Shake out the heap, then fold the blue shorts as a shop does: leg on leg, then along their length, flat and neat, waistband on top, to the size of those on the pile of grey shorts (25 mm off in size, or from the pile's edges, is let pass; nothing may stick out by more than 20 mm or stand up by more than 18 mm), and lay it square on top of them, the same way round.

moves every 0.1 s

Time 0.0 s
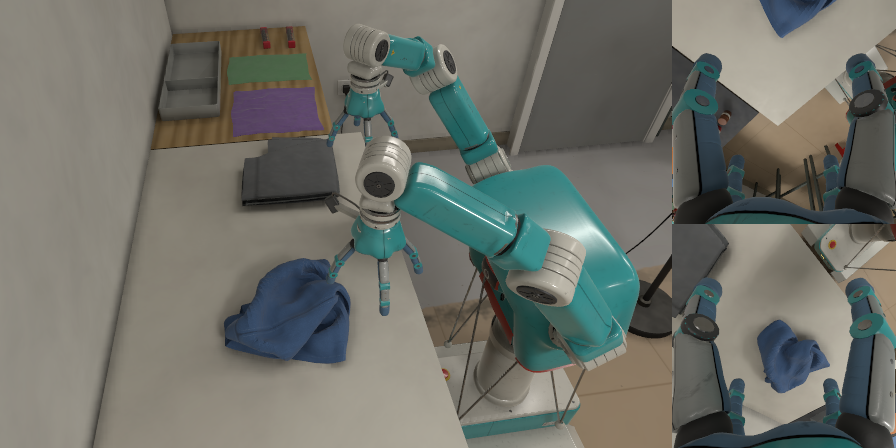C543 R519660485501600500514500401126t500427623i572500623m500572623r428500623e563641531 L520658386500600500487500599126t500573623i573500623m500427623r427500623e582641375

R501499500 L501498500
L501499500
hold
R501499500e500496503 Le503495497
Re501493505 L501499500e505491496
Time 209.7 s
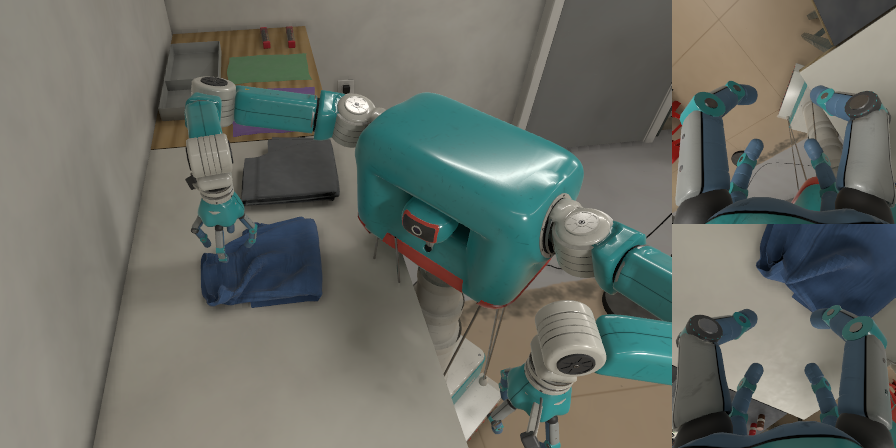C543 R451683425500600500600500505066t500460623i539500623m500540623r461500623e436643494 L578683337500600500406500466065t500539623i540500623m500461623r461500623e649640339

B504529571
B503532566
R500499501 B503534564
B503536561
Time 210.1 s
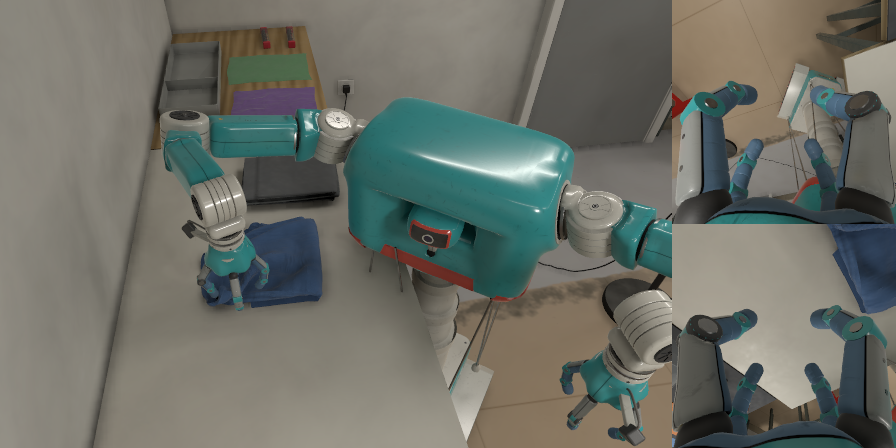C543 R461683396500600500596500528066t500460623i539500623m500540623r461500623e429643460 L604683341500600500417500444065t500539623i540500623m500461623r461500623e673640361

B503539553
B502541544
B501543537
B500545533
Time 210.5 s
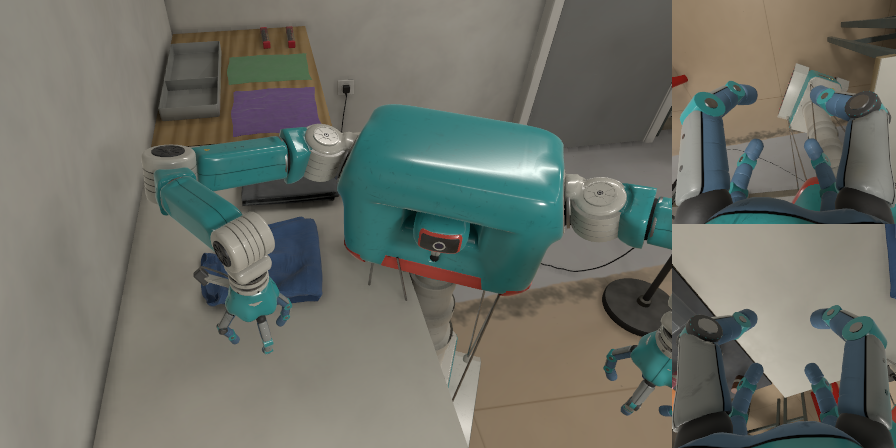C543 R472683375500600500589500546066t500460623i539500623m500540623r461500623e430643432 L624683348500600500429499430065t500539623i540500623m500461623r461500623e688640380

B500547531
B500548526
B500550515
R499499501 L499499499 B499551504
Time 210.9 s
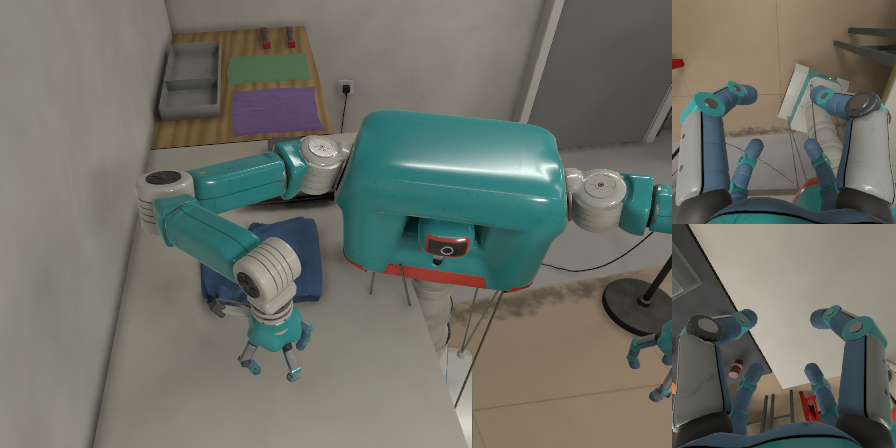C543 R482683363500600500583500556066t500460623i539500623m500540623r461500623e432643414 L635683354500600500438500422065t500539623i540500623m500461623r461500623e695640393

B498552501
R499499501 L499498502 B499500503
hold
hold
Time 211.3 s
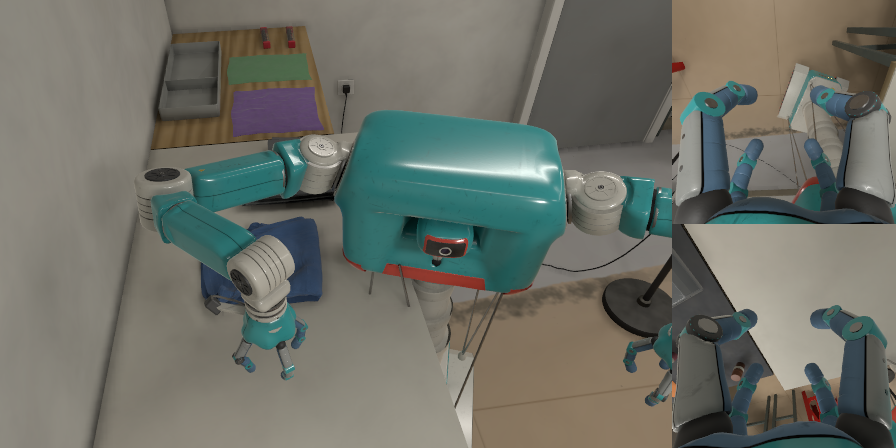C543 R480683364500600500584500555066t500460623i539500623m500540623r461500623e432643415 L633683352500600500436500423065t500539623i540500623m500461623r461500623e694640390

B497499510
hold
B498500502
L499498501
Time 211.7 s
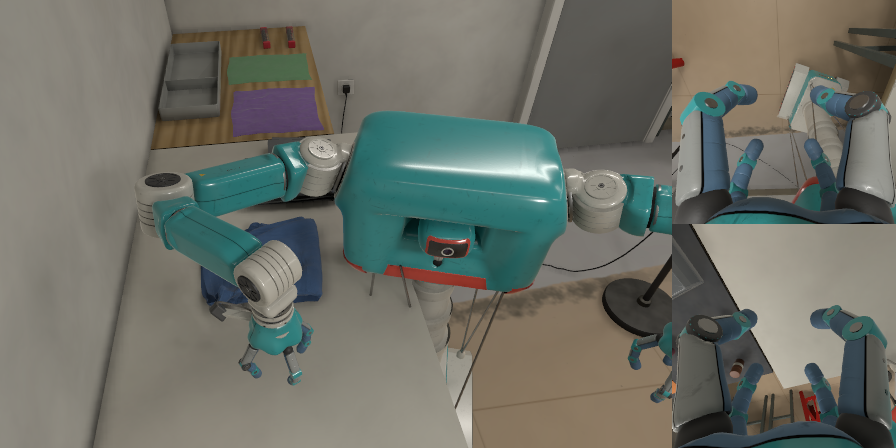C543 R482683363500600500583500556066t500460623i539500623m500540623r461500623e432643414 L635683354500600500438500422065t500539623i540500623m500461623r461500623e695640393

hold
hold
hold
hold
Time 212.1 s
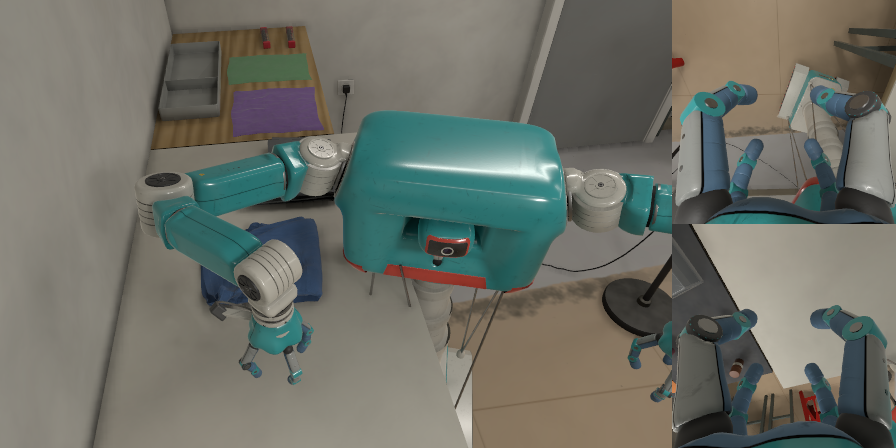C543 R482683363500600500583500556066t500460623i539500623m500540623r461500623e432643414 L635683354500600500438500422065t500539623i540500623m500461623r461500623e695640393

hold
hold
hold
hold
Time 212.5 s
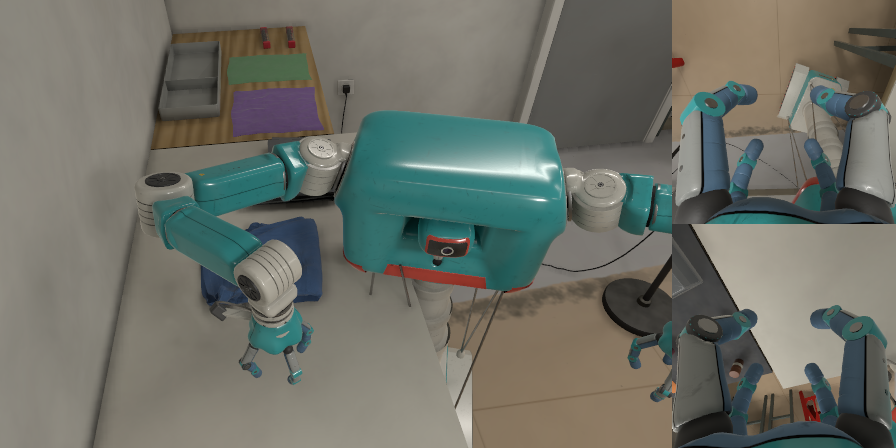C543 R482683363500600500583500556066t500460623i539500623m500540623r461500623e432643414 L635683354500600500438500422065t500539623i540500623m500461623r461500623e695640393

B499500500
B493500500
B482500500
B470500502
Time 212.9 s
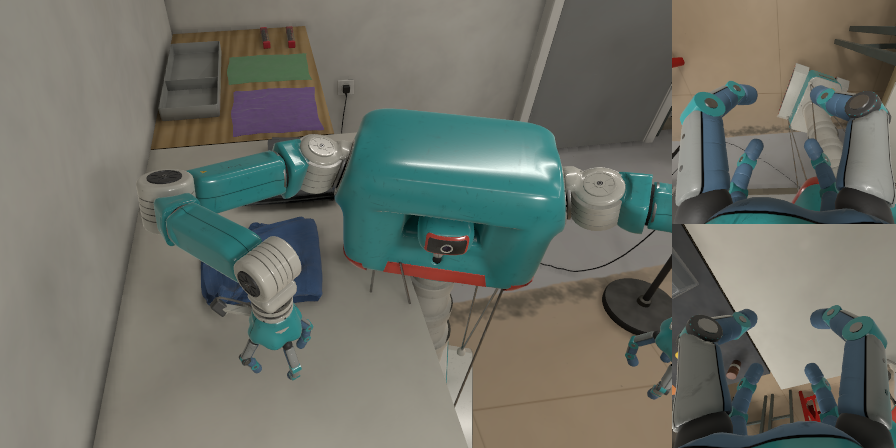C543 R481684367500600501583500555066t500460623i539500623m500540623r461500623e433643419 L635683356500600500437500422065t500539623i540500623m500461623r461500623e695640396

B460499506
B452499507
B445498507
B440498507
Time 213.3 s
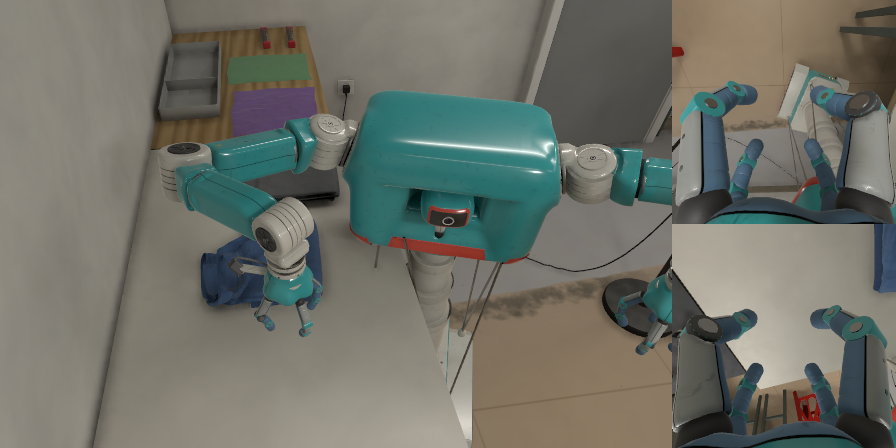C543 R486683388500600500583500555066t500460623i539500623m500540623r461500623e437643440 L639683378500600500437500422065t500539623i540500623m500461623r461500623e699640417

B437498505
B437498504
B440498504
B445498503
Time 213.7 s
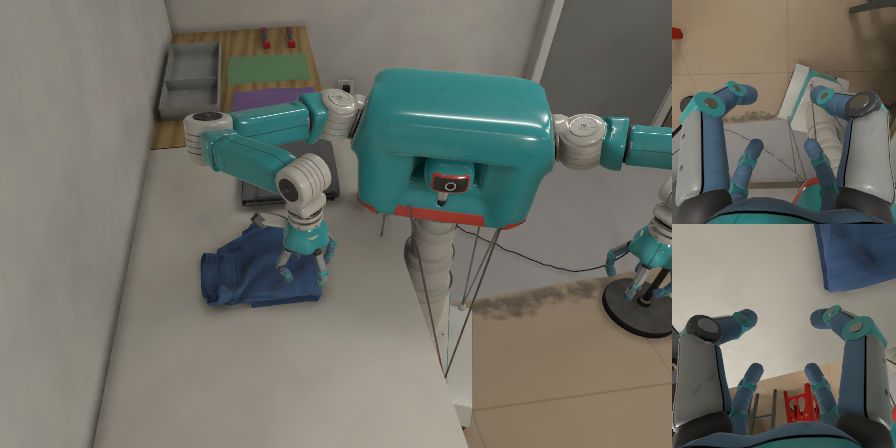C543 R492683415500600500583500556066t500460623i539500623m500540623r461500623e443643466 L646683406500600500438500422065t500539623i540500623m500461623r461500623e705640445

B452498502
B460498501
B470499499
B482499498
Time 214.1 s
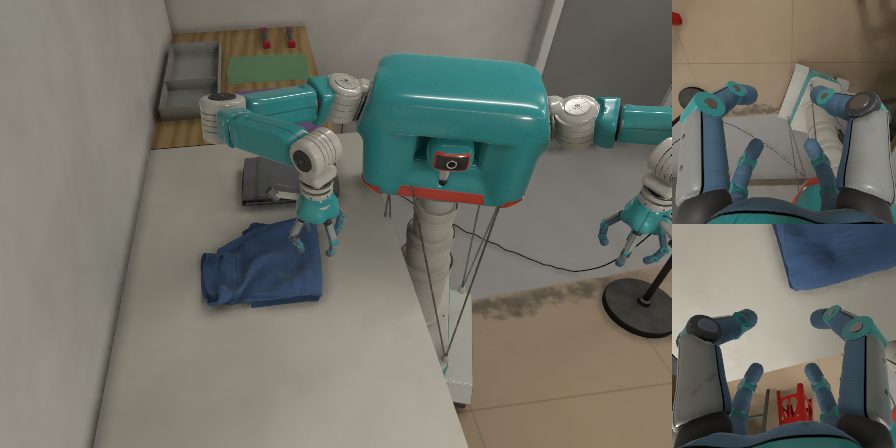C543 R496683432500600500582500557066t500460623i539500623m500540623r461500623e447643483 L650683424500600499438499421065t500539623i540500623m500461623r461500623e709640464

B492499497
B498499493
B498499486
B497499478
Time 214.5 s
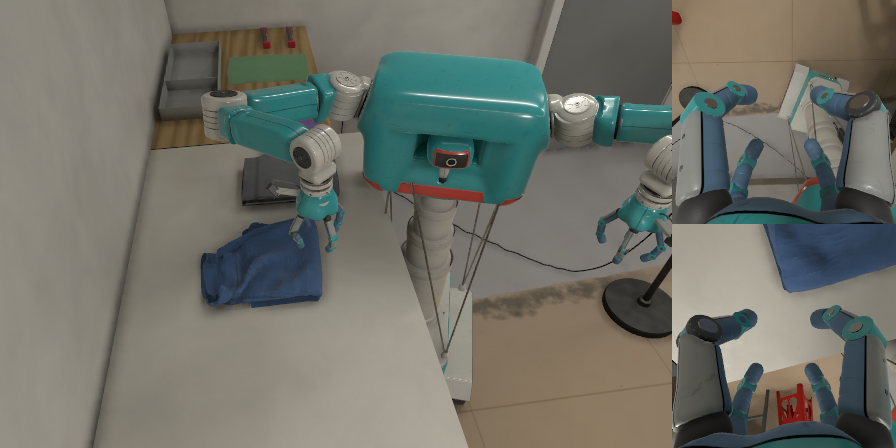C543 R495684435500600500583500555066t500460623i539500623m500540623r461500623e447643487 L649683425500600500437500422065t500539623i540500623m500461623r461500623e709640464

R500497504 B496498471
B494497463
L499499499 B492496455
B491496447
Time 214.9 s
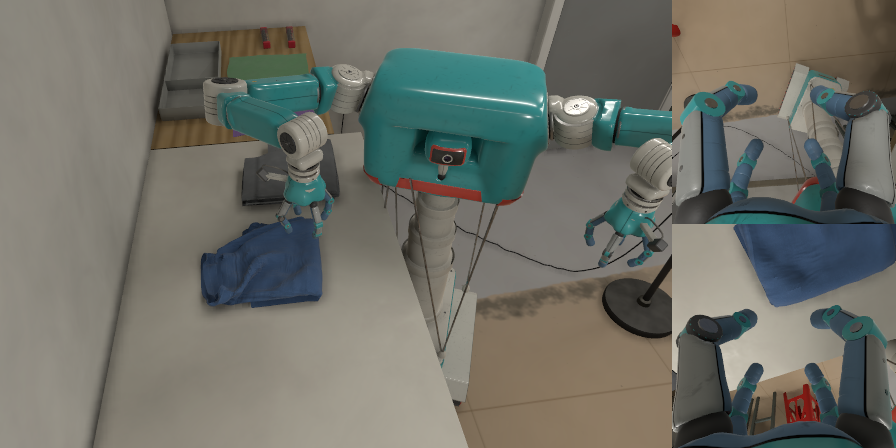C543 R489683446500600500588500548066t500460623i539500623m500540623r461500623e445643502 L640683421500600500430500428065t500539623i540500623m500461623r461500623e704640455

R500498501 B489494438
R499499501 L499499500 B488493430
B488492420
B487490411
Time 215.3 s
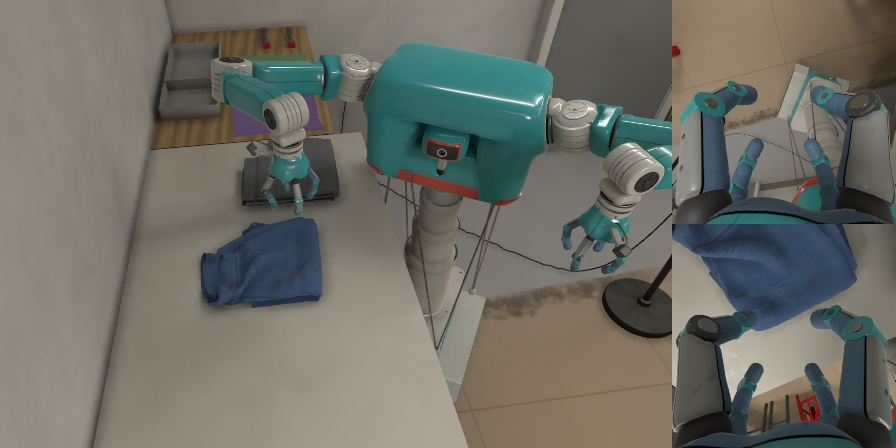C543 R480683465500600500594500534066t500460623i539500623m500540623r461500623e445643527 L626683418500600500420499440065t500539623i540500623m500461623r461500623e693640441

R499499500 L499499500 B487489405
B487487398
L499499500 B486485394
B485484392
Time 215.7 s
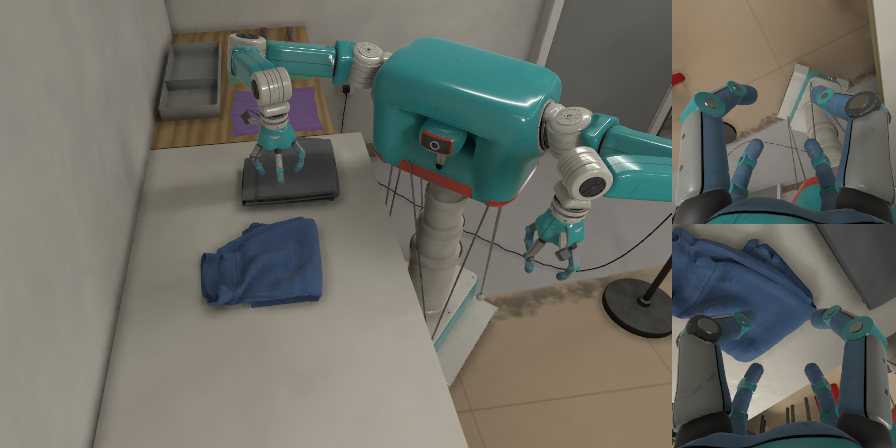C543 R471683493500600500599500513066t500460623i539500623m500540623r461500623e450643561 L604683415500600500409500458065t500539623i540500623m500461623r461500623e675640423

R501498501 B485482389
R500499501500501500500 L500499500500501500500 B485479388
L499499500 B485477387
B485475388
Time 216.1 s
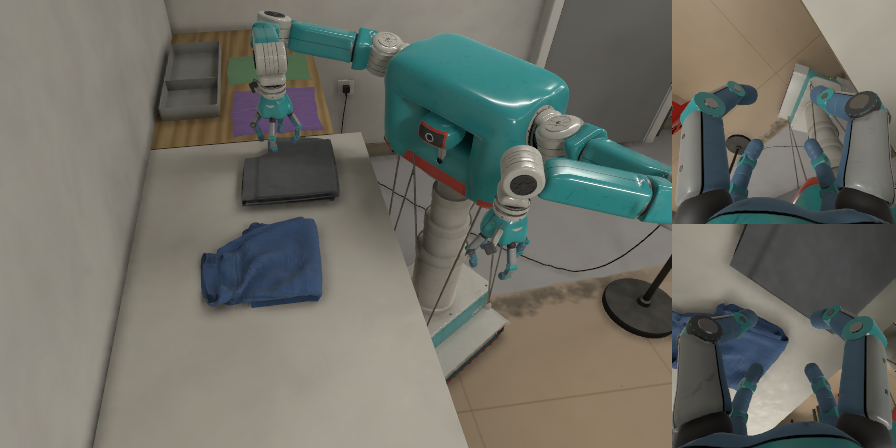C543 R468683525500600500599500488066t500460623i539500623m500540623r461500623e465643596 L578683417500600500402500482065t500539623i540500623m500461623r461500623e649640408

B485473392
B485470395
B485468398
B486466402
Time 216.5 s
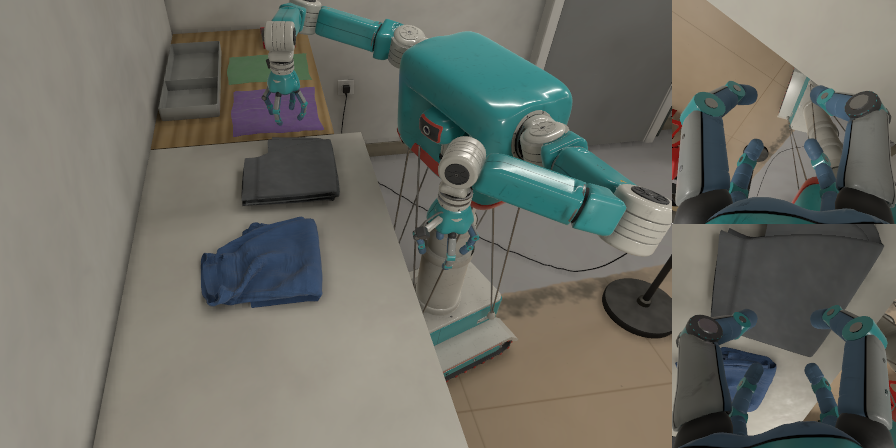C543 R472683554500600500594500466066t500460623i539500623m500540623r461500623e484643623 L555683424500600500400500504065t500539623i540500623m500461623r461500623e622640399

B486464407
B487461415
R500499499 L501499500 B488459423
B489457431
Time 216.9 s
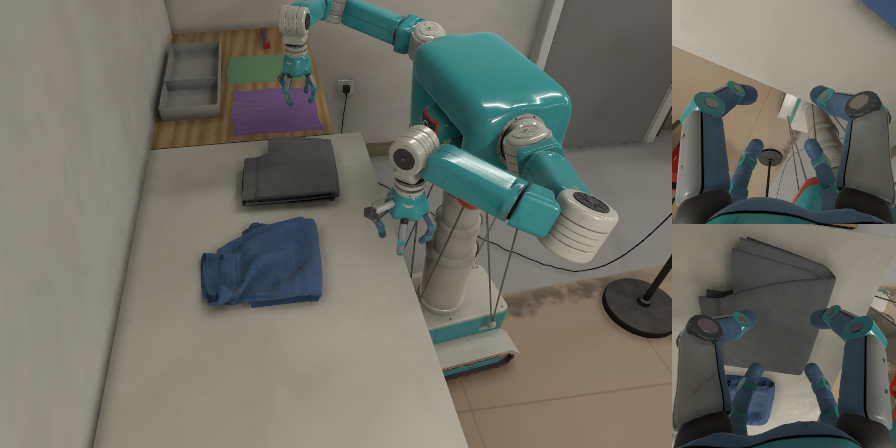C543 R480683577500600500586500448066t500460623i539500623m500540623r461500623e505643643 L536683434499600500403499524065t500539623i540500623m500461623r461500623e597640396

B490455445
R500499499500499500500 L501499499500499500500 B491453456
B492452465
L501499500 B493450475
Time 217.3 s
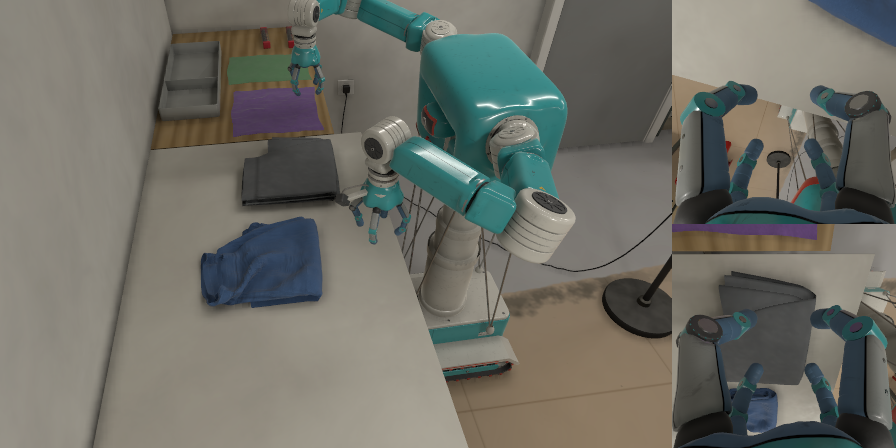C543 R485683588500600500580500441066t500460623i539500623m500540623r461500623e517643651 L527683440500600500406500533065t500539623i540500623m500461623r461500623e584640397

R502498499 B494450480
hold
hold
hold
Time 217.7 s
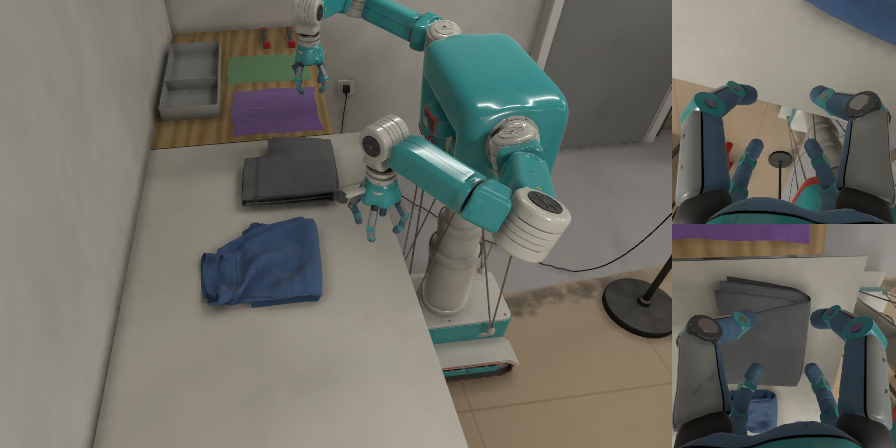C543 R487683590500600500579500439066t500460623i539500623m500540623r461500623e521643653 L526683442500600500406500535065t500539623i540500623m500461623r461500623e582640397

hold
hold
L502498500
R500499500
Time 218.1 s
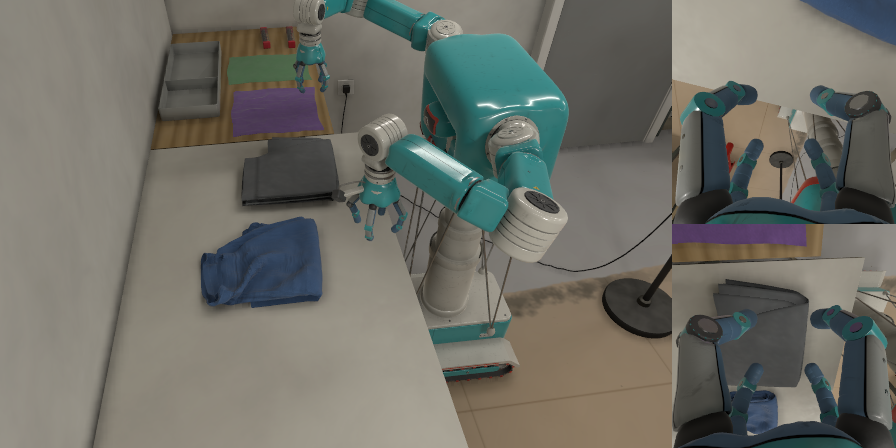C543 R488683591500600500579500438066t500460623i539500623m500540623r461500623e522643654 L526683442500600500407500536065t500539623i540500623m500461623r461500623e581640397

hold
L501499500
Lr499500500 B500500500
Lt500504501i506500501m500496501r493500501
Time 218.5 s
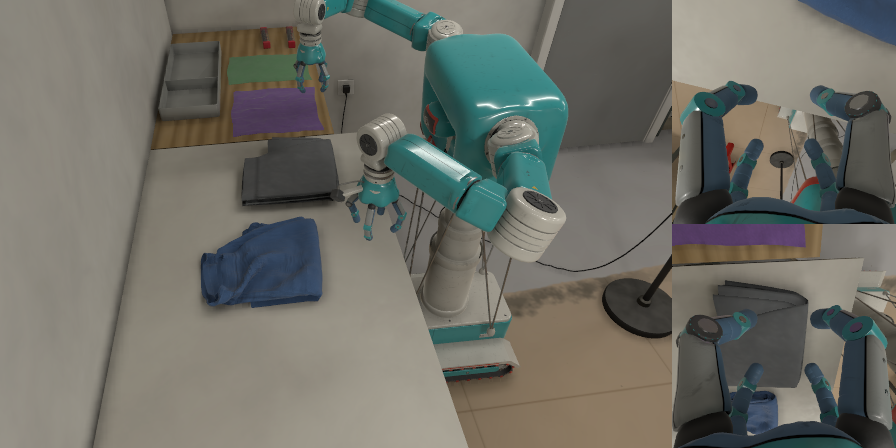C543 R489683592500600500578500438066t500460623i539500623m500540623r461500623e523643654 L525683443500600500407500536065t500539623i540500623m500461623r461500623e580640397

Lt500513502i522500501m500487502r476500501
R499499497500499500500 L502498499t500522502i536500498m500475501r457500494
R499499496 L503499498500499500500t500525500i549500485m500472499r456500488
Lt500522498m500478498r469500487
